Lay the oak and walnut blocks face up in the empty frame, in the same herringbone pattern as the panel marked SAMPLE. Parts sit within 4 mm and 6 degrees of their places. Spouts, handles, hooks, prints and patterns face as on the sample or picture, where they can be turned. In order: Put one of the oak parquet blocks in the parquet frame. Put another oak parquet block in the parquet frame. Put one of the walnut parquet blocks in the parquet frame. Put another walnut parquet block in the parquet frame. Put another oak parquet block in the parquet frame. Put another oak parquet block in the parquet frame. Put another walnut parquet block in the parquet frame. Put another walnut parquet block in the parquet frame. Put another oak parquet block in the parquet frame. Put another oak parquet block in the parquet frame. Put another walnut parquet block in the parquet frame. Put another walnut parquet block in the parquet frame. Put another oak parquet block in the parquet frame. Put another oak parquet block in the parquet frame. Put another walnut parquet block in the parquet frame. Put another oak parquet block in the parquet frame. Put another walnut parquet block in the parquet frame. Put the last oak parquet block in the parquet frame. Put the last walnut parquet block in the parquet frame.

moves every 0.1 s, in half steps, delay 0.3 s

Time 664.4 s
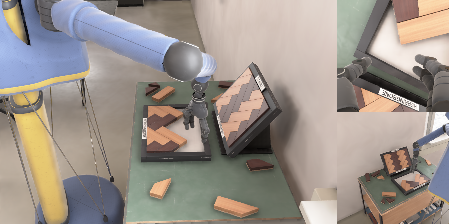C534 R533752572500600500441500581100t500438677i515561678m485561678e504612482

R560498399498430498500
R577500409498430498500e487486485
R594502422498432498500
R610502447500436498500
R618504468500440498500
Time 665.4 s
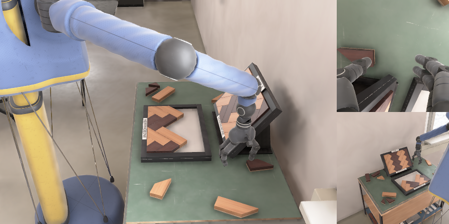C534 R582754534499600501404499471100t500438677i515561678m485561678e507607485

R525498508500492498500
R508498503
hold
R498496502
hold
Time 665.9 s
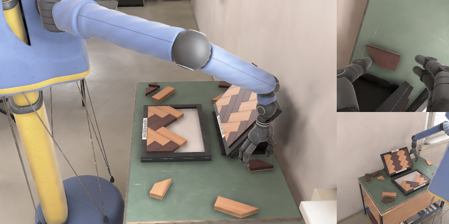C534 R594755536500600500409500459100t500438677i515561678m485561678e513607495

R498498502
R500500506504498502500
R503506512510498503500
R503516514512500505500
R503526514510500505500
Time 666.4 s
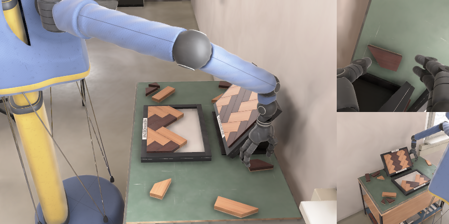C534 R595756537499600501409500458100t500438677i515561678m485561678e514608495

R501534510
R498536504
R496532502
R496524498
R489512493
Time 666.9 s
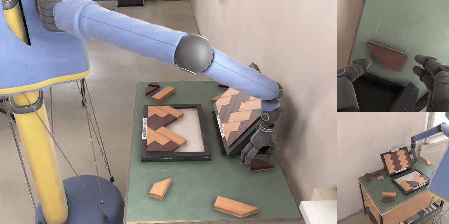C534 R596764540496600508409500458100t500438677i515561678m485561678e515614499

R483504487
R478498482
R474496480
R470496476
R470496474
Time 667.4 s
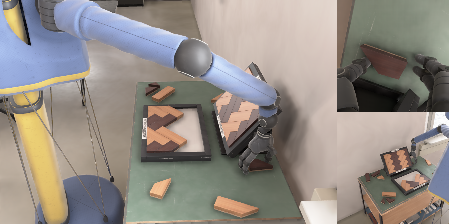C534 R592768536496600508409500458100t500438677i515561678m485561678e514616496

R468496475
R468496475
R468498473
R468498473e482494479
R466496475
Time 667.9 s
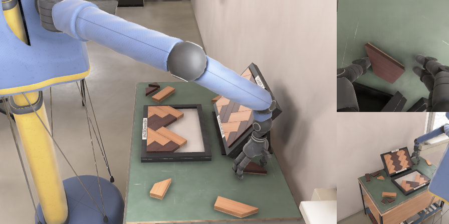C534 R585768530497600508409500458100t500438677i515561678m485561678e508614488

R470494476
R472496476
R474496478
R476496482
R481494488
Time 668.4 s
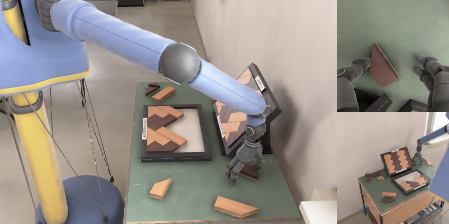C534 R578768523496600508409500458100t500438677i515561678m485561678e503612481

R492484495
R498472500t500505500i500495500m500496500
R500460506498500498500t500512500i500488500m500489500
R500456506494502498500m500489500
R505458514494502496500t500508500i500488498m500489499
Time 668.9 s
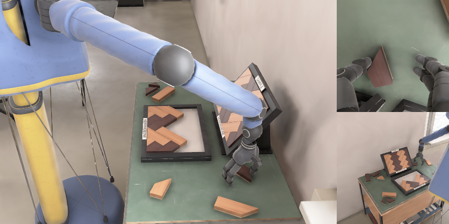C534 R575765520497600508409500458099t500438677i515560678m485560678e500611477

R506468520494504496500t500504500i500488490m500488492
R508482527494506498500t500508492i500488486m500488487
R513492533494508498500t500511487i500490485m500488484
R513498537494508498500t500512484i500496492m500496492
R511498533496508498500t500506492i500498495m500497494e529502534
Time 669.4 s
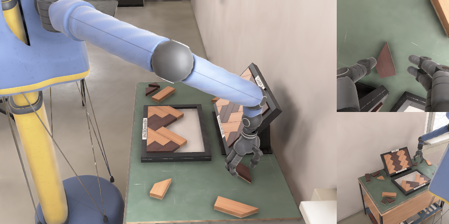C534 R576757524499600503408500461066t500452676i515540670m485541672e500608477

R508496525t500501497m500499497
R505494516500504500500t500499500
Rt500500498
Rt500501500i500499499m500499499
Rt500501500i500500499m500501500
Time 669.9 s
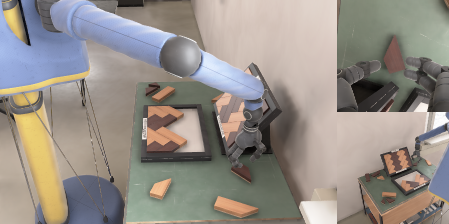C534 R580757531500600500406500466050t500462662i515535660m485534660e505607483

Rt500501498i500500499
R496498502500498498500t500501497i500500501m500501500
R496502502500492498500i500500501
R496508500500484500500
R496512500498474500500
R494516502498468500500
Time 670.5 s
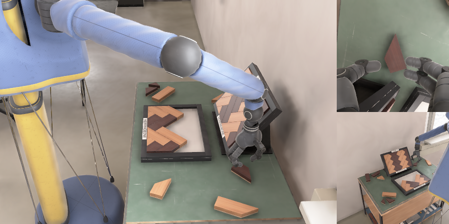C534 R580758531500600500406500466048t500464659i515534660m485535660e505608483

R494518504500464500500e503522508
R494518502500464500500e500530504
R494524500500472500500e505526510
R496526502500480498500e509522513
R496520502e507512511
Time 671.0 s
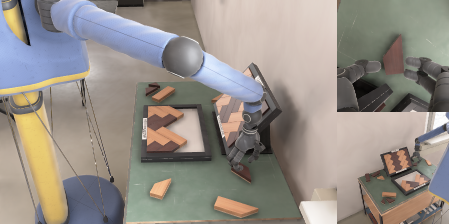C534 R579762532500600500419500442048t500464658i515534660m485535660e506611484

R496514500
R498504500500500500500
hold
R498496502
Rt500505500i500495500m500495500
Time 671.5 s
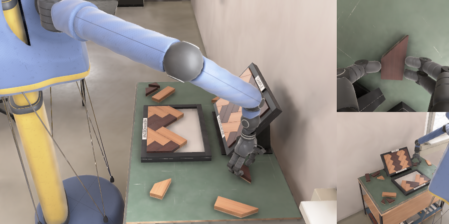C534 R579769532500600500426500432048t500464658i515534660m485535660e507613486

hold
Rt500504500i500495500
Rt500501500i500498499m500499500
Rt500502499i500497499m500498499
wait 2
R498484500t500503499i500497499
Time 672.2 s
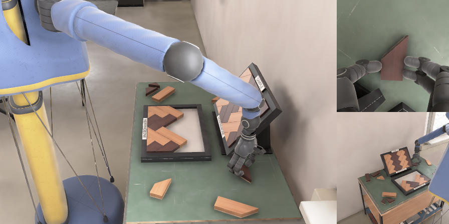C534 R579768532500600500426500432045t500465659i515533660m485533660e507613486

R498466500t500504498m500497499
R496440500500504500500i500496499m500496499
R492424501500510500500t500505497m500496498
R474430500500518500500t500506497i500495498
R452446498500526500500m500495498
R423470496500540500500t500507497i500494498
R402490498500554502500e458502453
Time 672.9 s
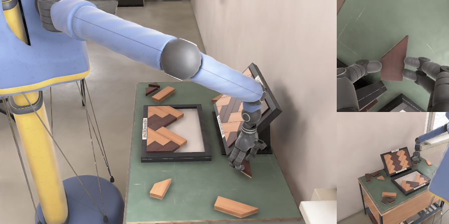C534 R577755532501600500422500438045t500465659i515533660m485533660e502607479

R393502515500566502500t500508497m500494498
R395504537500572502500
R400506552500574502500i500493497m500493497
R405506562500574502500t500509496i500492497m500492497
R411506569500574502500e507514507
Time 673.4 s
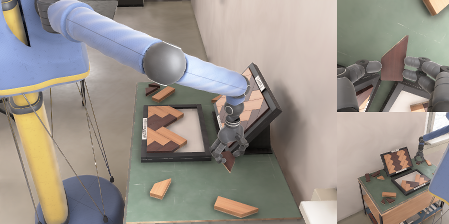C534 R556752533501600500403501477045t500465659i515533660m485533660e491608467

R414506575502572502500e515510517
R418504579502566502500t500511496i500491497m500491497
R422504575502556502500
R435502563500544502500
R446502551500532502500
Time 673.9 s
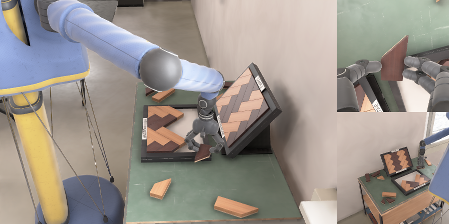C534 R532754551501600500410501543045t500465659i515532660m485533660e493611469

R465500535500518500500
R476500522500508500500
R487498511502504502500
hold
hold
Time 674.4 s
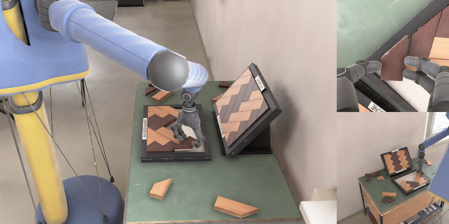C534 R518755564501600499427501568045t500465659i515532660m485533660e497615474

hold
R498498502
R498502504
R498506504
R498508502
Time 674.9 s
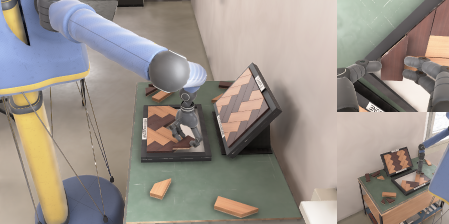C534 R518755565500600500428499569045t500465659i515532660m485533660e497615474

R496508500
R494508500
R494508500
R496508500
R496508500e502500504
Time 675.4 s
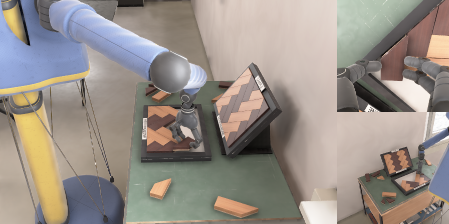C534 R517758566500600500428499569045t500465659i515532660m485533660e498617475

R496508500
R496506502500500498500
R496508502
R498508502
R498506500
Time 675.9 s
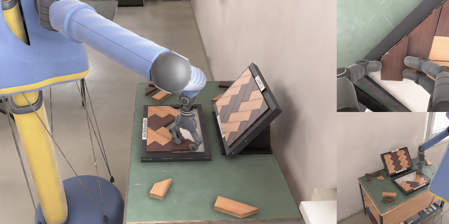C534 R517761565500600500428500569045t500465659i515532660m485533660e498617476

R496502500
R498496500
hold
hold
hold
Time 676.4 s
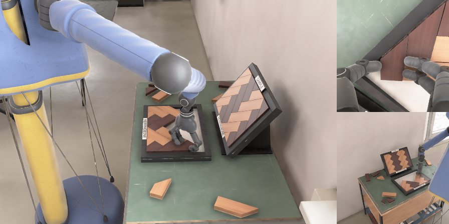C534 R517762565500600500428500569045t500465659i515532660m485532660e498618476

R496496502
hold
Rt500506498i500496499m500495499
Rt500499500i500499500m500499500
R496490500i500501500m500501500
R496478500
R498454502500508500500
R500428502500524500500t500501499i500502500m500502500
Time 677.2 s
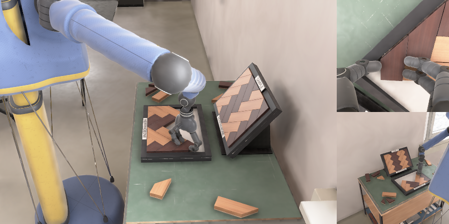C534 R517762565500600500428500569045t500464659i515532660m485532660e498618476

R498416500498536500500t500500499
R496420500498540500500e486470481
R495434506500540500500e491474489
R493450515500536502500
R487466535498536502500
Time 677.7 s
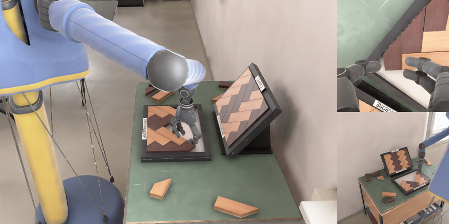C534 R517747565501600500442500581047t500464658i515534660m485534660e495612472

R479476560498544502500
R474488572500544500500
R473496568500538500500
R476498556500526500500e536502543
R483498538500516500500e525498532
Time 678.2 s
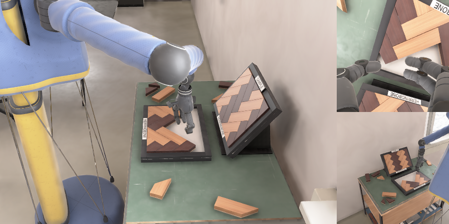C534 R514737574500600500476500597048t500464658i515534660m485534660e501610478

R492498521e509504511
hold
hold
hold
hold
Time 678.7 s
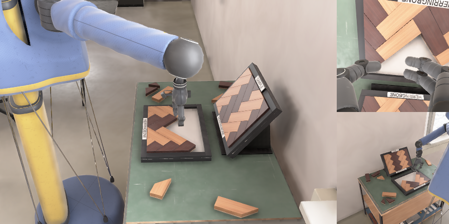C534 R510737585500600500493500600048t500464658i515534660m485534660e507611486

B501502504
B505506517
B509513535
B512518550
B514522560
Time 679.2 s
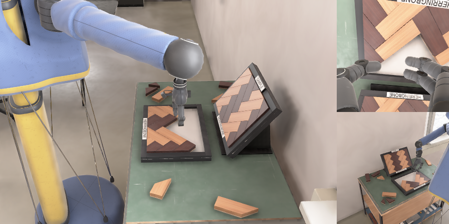C534 R510737587500600500492500600048t500464658i515534660m485534660e510611491

R496496504 B515523563
B514522558
B512518547
B508512532
hold
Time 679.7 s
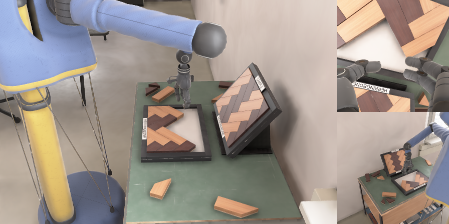C534 R516738631500600500472500596048t500464658i515534660m485534660e536611538

hold
hold
hold
hold
R507498513
